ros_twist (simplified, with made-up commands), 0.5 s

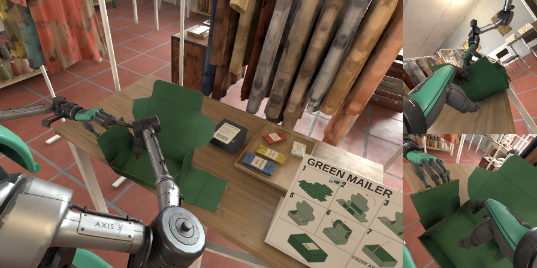R 463 -84 112, -8 21 -97, 88 47 3, 80, tips 15 -1 125, 24 95 125, 7 94 126, -10 40 66, -21 39 60. L 457 76 90, 10 -74 -67, -14 65 -74, 62, tips 15 -8 125, 21 -84 126, 4 -86 126, -12 -87 122, -26 -82 111. Base. Camera 26 -529 714, 68 32 -66, 49 -87 7

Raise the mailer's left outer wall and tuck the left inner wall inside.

right_twist: {linear: {x: -0.003, y: -0.047, z: 0.019}, angular: {x: 0.57, y: 0.25, z: -0.38}}
right_gripper: {position: 0.080}
right_thumb: {thumb_x: 0.000, thumb_y: 0.000, thumb_z: 0.000}
right_index: {index_x: 0.000, index_y: 0.000, index_z: 0.000}
right_middle: {middle_x: 0.000, middle_y: 0.000, middle_z: 0.000}
right_ring: {ring_x: 0.000, ring_y: 0.000, ring_z: 0.000}
right_little: {little_x: 0.000, little_y: 0.000, little_z: 0.000}
left_twist: {linear: {x: 0.000, y: 0.000, z: -0.001}, angular: {x: 0.00, y: 0.00, z: 0.00}}
left_gripper: {position: 0.063}
left_thumb: {thumb_x: 0.000, thumb_y: 0.000, thumb_z: 0.000}
left_index: {index_x: 0.000, index_y: 0.000, index_z: 0.000}
left_middle: {middle_x: 0.000, middle_y: 0.000, middle_z: 0.000}
left_ring: {ring_x: 0.000, ring_y: 0.000, ring_z: 0.000}
left_little: {little_x: 0.000, little_y: 0.000, little_z: 0.000}
cmd_vel: {linear: {x: 0.000, y: 0.000}, angular: {z: 0.000}}
